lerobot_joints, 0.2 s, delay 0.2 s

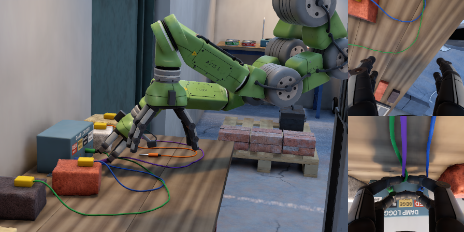R joints -40 8 34 56 135 77 107, 598 123 43, 64 6 -77, -10 100 0, 7, tips 18 -14 132, 18 9 133, -18 5 132, -18 -5 132. L joints 30 -38 92 64 107 164 105, 383 366 166, 3 -1 -100, -88 -47 -2, 126, tips 18 74 147, 18 -74 147, -18 -74 147, -18 74 147. Torso joints 736. Base. Camera 169 1551 516, 16 -96 -23, -98 -17 4
{"right_j1.pos": -40.4, "right_j2.pos": 7.6, "right_j3.pos": 33.7, "right_j4.pos": 56.4, "right_j5.pos": 134.8, "right_j6.pos": 76.7, "right_j7.pos": 107.2, "right_grip.pos": 6, "right_thumb_x.pos": 17.9, "right_thumb_y.pos": -14.0, "right_thumb_z.pos": 131.7, "right_index_x.pos": 18.4, "right_index_y.pos": 9.2, "right_index_z.pos": 132.6, "right_middle_x.pos": -18.4, "right_middle_y.pos": 5.1, "right_middle_z.pos": 132.1, "right_ring_x.pos": -18.4, "right_ring_y.pos": -5.2, "right_ring_z.pos": 131.7, "left_j1.pos": 29.9, "left_j2.pos": -37.5, "left_j3.pos": 92.4, "left_j4.pos": 64.3, "left_j5.pos": 107.1, "left_j6.pos": 163.9, "left_j7.pos": 104.7, "left_grip.pos": 100, "left_thumb_x.pos": 18.4, "left_thumb_y.pos": 74.0, "left_thumb_z.pos": 146.6, "left_index_x.pos": 18.4, "left_index_y.pos": -74.1, "left_index_z.pos": 146.5, "left_middle_x.pos": -18.4, "left_middle_y.pos": -74.1, "left_middle_z.pos": 146.5, "left_ring_x.pos": -18.4, "left_ring_y.pos": 74.1, "left_ring_z.pos": 146.5, "t1.pos": 736.1, "forward.pos": 0.0, "left.pos": 0.0, "turn_left.pos": 0.0}

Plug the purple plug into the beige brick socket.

{"right_j1.pos": -42.8, "right_j2.pos": -3.5, "right_j3.pos": 37.4, "right_j4.pos": 65.7, "right_j5.pos": 130.1, "right_j6.pos": 80.6, "right_j7.pos": 110.4, "right_grip.pos": 0, "right_thumb_x.pos": 17.9, "right_thumb_y.pos": -4.0, "right_thumb_z.pos": 125.7, "right_index_x.pos": 18.4, "right_index_y.pos": -6.8, "right_index_z.pos": 122.6, "right_middle_x.pos": -18.4, "right_middle_y.pos": -10.9, "right_middle_z.pos": 122.1, "right_ring_x.pos": -18.4, "right_ring_y.pos": 9.8, "right_ring_z.pos": 122.7, "left_j1.pos": 29.9, "left_j2.pos": -37.5, "left_j3.pos": 92.4, "left_j4.pos": 64.2, "left_j5.pos": 107.2, "left_j6.pos": 163.9, "left_j7.pos": 104.7, "left_grip.pos": 100, "left_thumb_x.pos": 18.4, "left_thumb_y.pos": 74.0, "left_thumb_z.pos": 146.6, "left_index_x.pos": 18.4, "left_index_y.pos": -74.1, "left_index_z.pos": 146.5, "left_middle_x.pos": -18.4, "left_middle_y.pos": -74.1, "left_middle_z.pos": 146.5, "left_ring_x.pos": -18.4, "left_ring_y.pos": 74.1, "left_ring_z.pos": 146.5, "t1.pos": 736.1, "forward.pos": 0.1, "left.pos": -0.1, "turn_left.pos": 0.0}
